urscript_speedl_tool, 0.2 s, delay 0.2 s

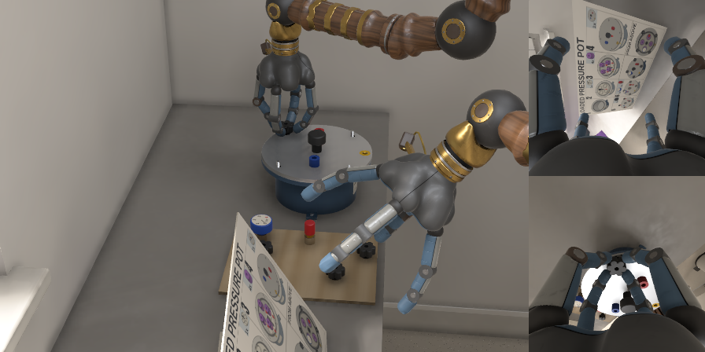R 30 946 1776, 0 100 0, 93 0 -38, 33, tips 0 -26 179, 27 0 179, 0 26 179, -28 -1 179. L 126 787 1077, -65 76 1, 45 37 82, 195, tips 0 110 179, 110 0 179, 0 -110 179, -110 0 179. Base. Camera 1078, -1 52 85, 100 2 0

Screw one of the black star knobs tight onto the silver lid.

speedl(in_tool([-0.002, -0.001, 0.000, 0.00, 0.00, -1.54]), a=5) # right
rq_move(204) # right
set_thumb([0.000, -0.005, 0.002]) # right
set_index([0.006, -0.002, 0.003]) # right
set_middle([0.000, 0.007, 0.002]) # right
set_ring([-0.007, 0.000, 0.002]) # right
speedl(in_tool([0.000, 0.000, 0.000, 0.00, 0.00, 0.00]), a=5) # left
rq_move(0) # left
set_thumb([0.000, 0.000, 0.000]) # left
set_index([0.000, 0.000, 0.000]) # left
set_middle([0.000, 0.000, 0.000]) # left
set_ring([0.000, 0.000, 0.000]) # left
set_base([0.000, 0.000, 0.00])
